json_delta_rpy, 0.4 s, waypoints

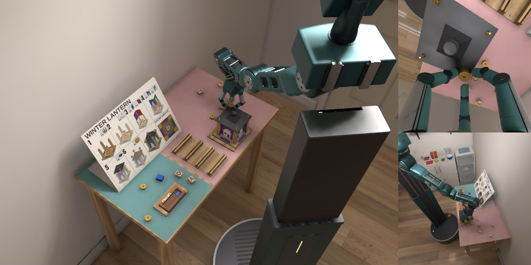R 502 144 146, 1 2 -100, 72 69 2, 33, tips 0 -25 153, 22 12 153, -22 13 153. Base. Camera -717 431 1469, 62 -7 -78, -10 -99 1

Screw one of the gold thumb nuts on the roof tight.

{"arm": {"position": {"x": -0.8, "y": -0.1, "z": -0.3}, "rotation": {"roll": -1.5, "pitch": -0.5, "yaw": 54.8}, "index": {"index_x": 0.1, "index_y": -0.5, "index_z": 0.1}, "middle": {"middle_x": 0.7, "middle_y": -0.1, "middle_z": -0.6}}}
